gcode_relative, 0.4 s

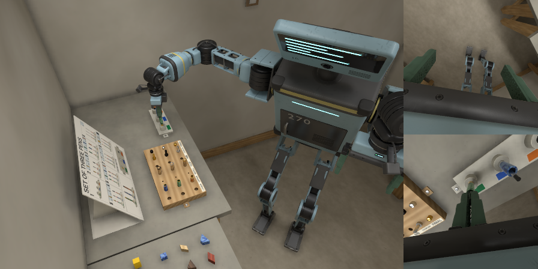R 262 -675 116, 0 0 -100, -85 -53 0, 4. L 484 193 412, 0 0 -100, 0 -100 0, 110. Base. Camera 1069 91 988, -61 -40 -68, -53 85 -2

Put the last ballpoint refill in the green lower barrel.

T1 G91 G1 X0.1 Y0.1 Z-2.0 A0.0 B0.0 C0.0 S17.9
